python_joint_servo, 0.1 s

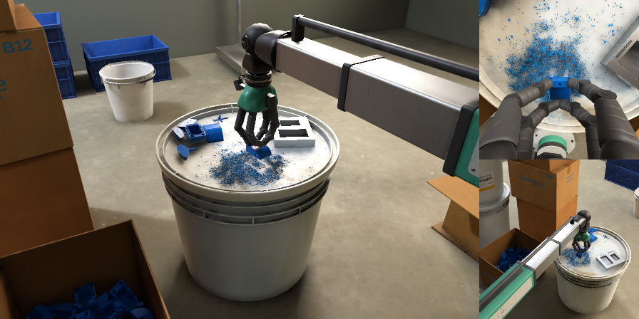R joints -8 183 170 0 -90 84, 875 118 481, 0 0 -100, 24 -97 0, 20, tips 18 -16 146, 18 19 146, -18 5 142, -18 -5 142. Torso joints 397. Camera 86 497 966, 78 -33 -53, -39 -92 -1
arm.servo_j([-0.142, 0.183, 0.170, 0.002, -1.571, 1.473])
arm.gripper.move(0.020)
arm.move_thumb(0.018, -0.016, 0.146)
arm.move_index(0.018, 0.019, 0.146)
arm.move_middle(-0.018, 0.005, 0.142)
arm.move_ring(-0.018, -0.005, 0.142)
torso.move(0.397)

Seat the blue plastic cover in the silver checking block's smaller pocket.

arm.gripper.move(0.005)
arm.move_thumb(0.018, 0.007, 0.135)
arm.move_index(0.018, -0.015, 0.130)
arm.move_middle(-0.018, -0.014, 0.131)
arm.move_ring(-0.018, 0.014, 0.131)
